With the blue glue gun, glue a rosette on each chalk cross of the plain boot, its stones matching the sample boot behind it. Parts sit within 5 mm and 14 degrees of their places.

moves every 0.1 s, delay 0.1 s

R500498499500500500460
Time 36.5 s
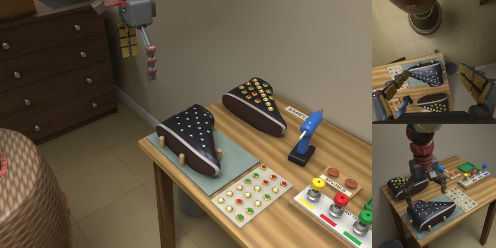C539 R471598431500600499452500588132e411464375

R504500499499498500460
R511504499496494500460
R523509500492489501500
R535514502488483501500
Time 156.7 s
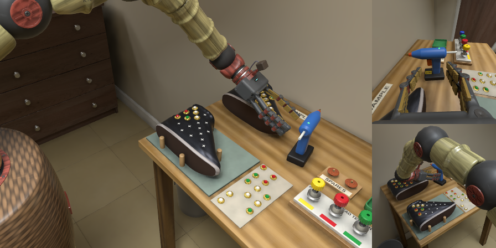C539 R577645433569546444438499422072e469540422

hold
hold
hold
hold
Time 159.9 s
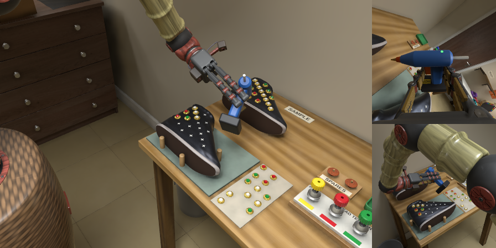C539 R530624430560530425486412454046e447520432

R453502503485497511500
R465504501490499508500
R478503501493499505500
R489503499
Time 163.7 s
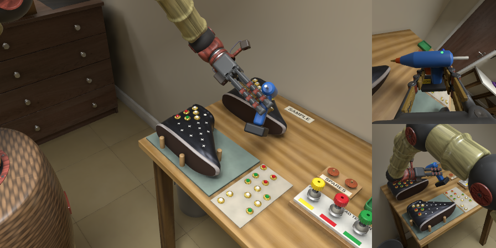C539 R560628427561540432455446428046e463527422

R552518495524505482500
R548524496523505483500
R535535496519504486500
R523541498514502489500
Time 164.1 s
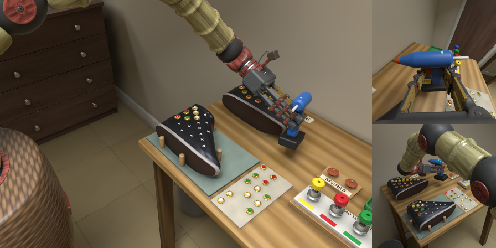C539 R583638425566545440439486422046e473540417

R510536499508501493500
R503524499504500497520
R499510499
R498502499
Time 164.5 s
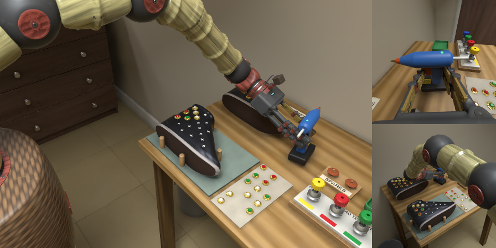C539 R588652425569545444437500422046e475549417

hold
hold
hold
hold
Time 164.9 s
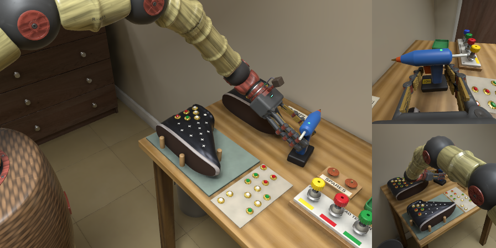C539 R587652425569546444438500422066e475550417

hold
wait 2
R493494504
R485489510
R476483516
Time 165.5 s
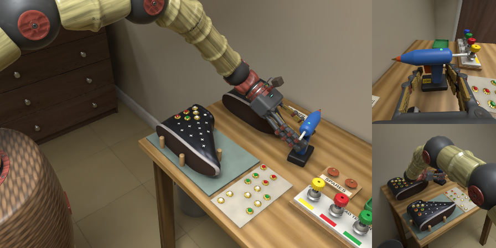C539 R585651426569546444438500422066e474547419

R472480517501500501460
R475485507502498505460
R480493493503496510460
R485501476506493516500
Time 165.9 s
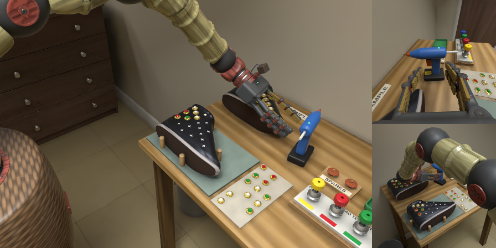C539 R575645432569550447440498420063e468535419

R487504464508490521464
R486506455509488524500
R484507455510488525500
R485506459510489524500
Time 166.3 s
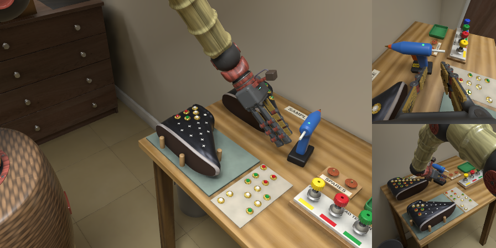C539 R568648416556575464455492411030e470515402

R488505464508490522500
R489505466507490520500
R489506466507491519500
R489506466507491518500
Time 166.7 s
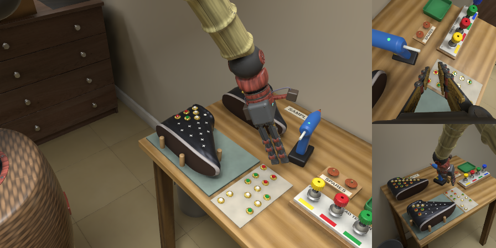C539 R562651401534592482471491405024e474508386

R489509467508491519500
R488516467508490520500
R490521472507491517500
R493521482505494512500
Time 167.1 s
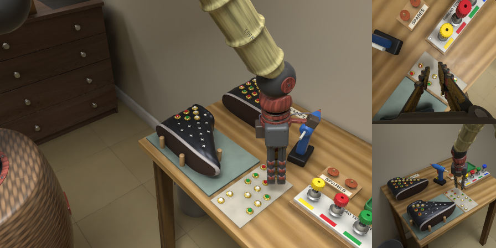C539 R557657387508600496487497401024e482512374

R496514491503497507500
R497507497
R498501500
hold
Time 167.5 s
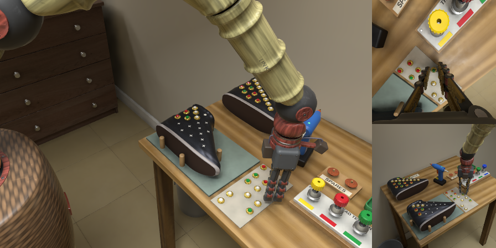C539 R556663384500600500491500400024e485517371

hold
hold
hold
hold
R498498501
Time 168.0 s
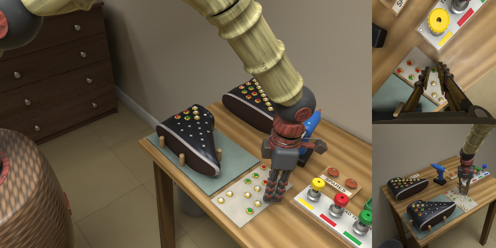C539 R556663384500600500491500400024e485517371

hold
R498498501
hold
hold
R498502500
